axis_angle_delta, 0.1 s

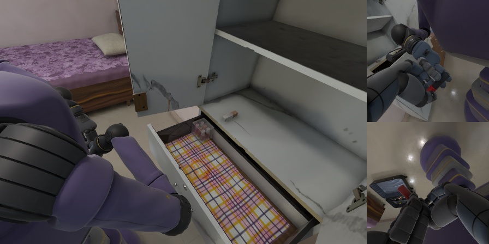R 286 -28 105, 7 99 -12, -39 -9 -92, 13, tips 16 23 106, 26 52 107, 7 52 107. L 321 -31 99, -26 -12 -96, 15 98 -16, 10, tips 16 -24 106, 26 -50 107, 7 -50 107. Camera -24 -461 639, 72 13 -68, 23 -97 5

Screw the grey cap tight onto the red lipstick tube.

right position: 0.0 0.0 0.0; rotation: 0.21 0.63 0.75 0.1; gripper: 0.0; thumb: 0.1 0.1 0.0; index: 0.0 0.1 0.0; middle: 0.0 -0.5 0.0
left position: 0.0 0.0 0.1; gripper: 0.0; thumb: 0.2 -1.4 -0.4; index: 0.0 0.9 -0.5; middle: 0.0 0.2 0.0
